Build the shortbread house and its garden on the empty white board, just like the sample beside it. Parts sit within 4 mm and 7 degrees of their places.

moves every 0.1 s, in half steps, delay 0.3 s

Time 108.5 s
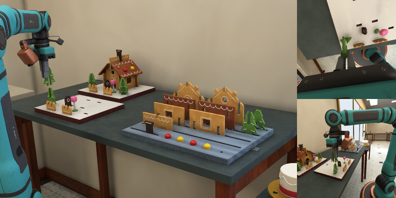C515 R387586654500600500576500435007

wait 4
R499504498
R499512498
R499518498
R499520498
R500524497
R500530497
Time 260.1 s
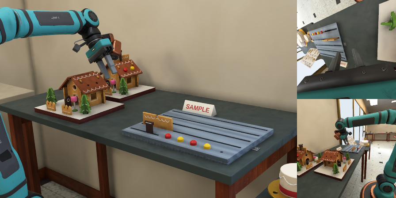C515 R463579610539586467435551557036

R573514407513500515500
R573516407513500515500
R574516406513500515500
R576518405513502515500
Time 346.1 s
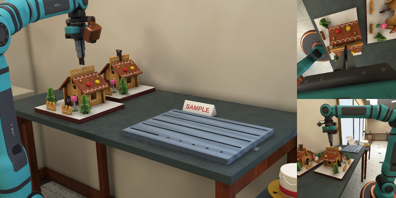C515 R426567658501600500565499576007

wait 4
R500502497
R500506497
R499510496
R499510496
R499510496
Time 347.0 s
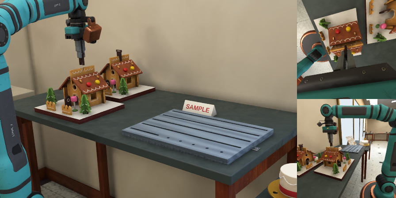C515 R426567658501600500565499576007

R500510497498500501500
R500510497
R500510497
R499510496
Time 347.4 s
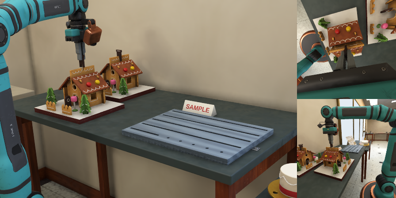C515 R426570658501600500565499576007

R499510496
R497510497
R499510498
R499510498
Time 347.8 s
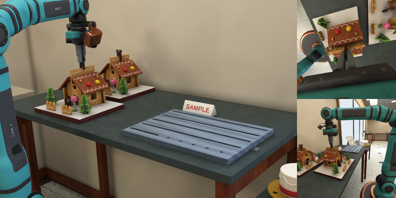C515 R426572658500600500565500576007

R500510497
R500510497
R500508497
R499506498
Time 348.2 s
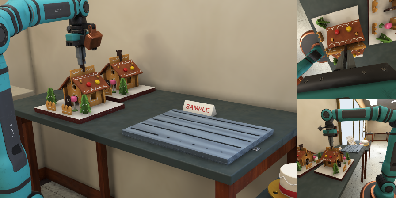C515 R426574658500600500565500576007

hold
hold
hold
hold
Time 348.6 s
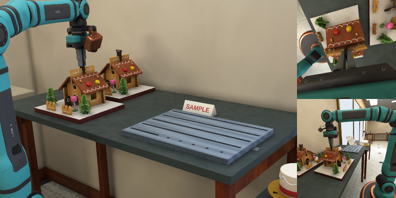C515 R426576658500600500565500576007

hold
R500500494
hold
hold
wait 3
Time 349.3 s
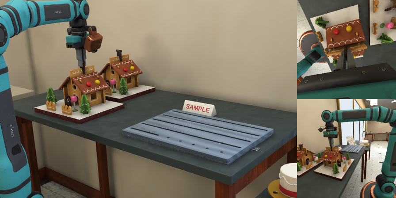C515 R426576657500600500565500576007

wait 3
R500498497500500500515
hold
hold
R497498497
hold
hold
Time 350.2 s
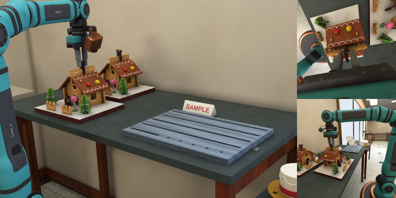C515 R426576657500600500565500576022

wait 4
R500496497
hold
hold
hold
R499484498502500499503
R499470498
R499456498
R499450498500500500540
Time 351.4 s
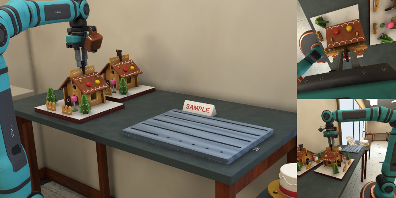C515 R426576657500600500565500576022

R499440498500500500540
R499430498500500500534
R500426497
R500432497
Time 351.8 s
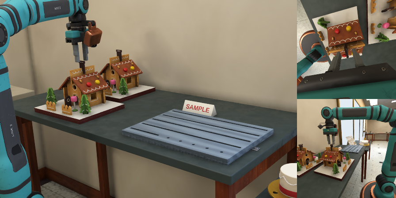C515 R426570657501600500565500576046

R500446497
R499460498
R499478498
hold
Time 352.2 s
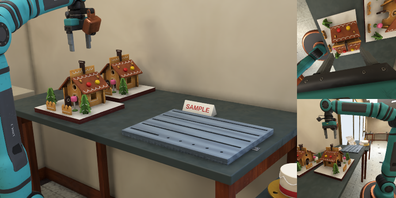C515 R426557657501600500565500576080

hold
hold
hold
hold
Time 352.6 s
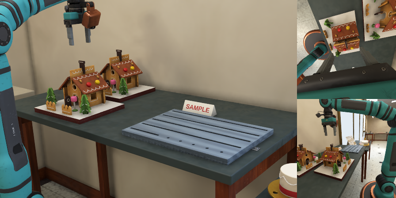C515 R426552658501600500565500576080

hold
hold
hold
hold
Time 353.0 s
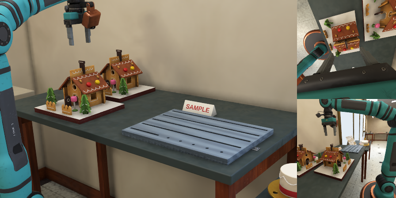C515 R426552658500600500565500576080

hold
hold
hold
hold
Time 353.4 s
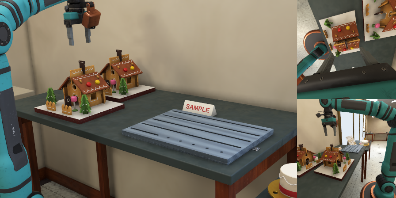C515 R426552658500600500565500576080

done
